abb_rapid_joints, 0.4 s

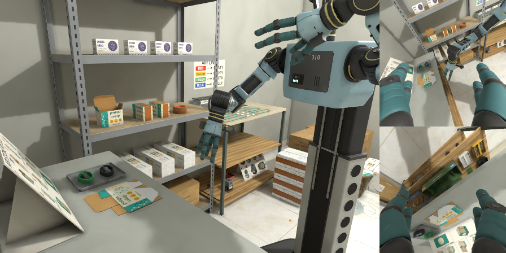R joints 37 22 -51 100 31 -87 -20, 513 -64 135, 35 12 -93, 27 94 22, 112, tips 19 -66 131, 19 66 131, -19 66 131, -19 -66 131. L joints 45 54 -2 112 -63 88 -136, 429 191 525, 21 -87 -44, -95 -7 -31, 112, tips 19 66 131, 19 -66 131, -19 -66 131, -19 66 131. Torso joints 791. Base. Camera 901 756 509, -35 -89 -28, -93 37 1
T_ROB_R: MoveAbsJ [36.8,22.3,-51.2,99.9,30.6,-87.4,-19.8], vmax, fine, tool0;
T_ROB_R: g_MoveTo 111.7;
T_ROB_R: Set_thumb [18.6,-65.9,131.1];
T_ROB_R: Set_index [18.6,65.8,131.2];
T_ROB_R: Set_middle [-18.6,65.8,131.2];
T_ROB_R: Set_ring [-18.6,-65.8,131.2];
T_ROB_L: MoveAbsJ [44.8,54.3,-1.6,112.1,-62.8,87.6,-135.9], vmax, fine, tool0;
T_ROB_L: g_MoveTo 111.7;
T_ROB_L: Set_thumb [18.6,66.1,131.0];
T_ROB_L: Set_index [18.6,-66.2,131.0];
T_ROB_L: Set_middle [-18.6,-66.2,131.0];
T_ROB_L: Set_ring [-18.6,66.2,131.0];
Set_torso [791.3];
Set_base [0.0,0.0,0.0];

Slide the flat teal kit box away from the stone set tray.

T_ROB_R: MoveAbsJ [41.8,19.2,-63.9,96.5,23.6,-87.1,-27.9], vmax, fine, tool0;
T_ROB_R: Set_thumb [18.6,-65.8,131.2];
T_ROB_R: Set_index [18.6,65.7,131.2];
T_ROB_R: Set_middle [-18.6,65.7,131.2];
T_ROB_R: Set_ring [-18.6,-65.7,131.2];
T_ROB_L: MoveAbsJ [45.1,54.2,-1.8,112.0,-62.8,87.7,-135.9], vmax, fine, tool0;
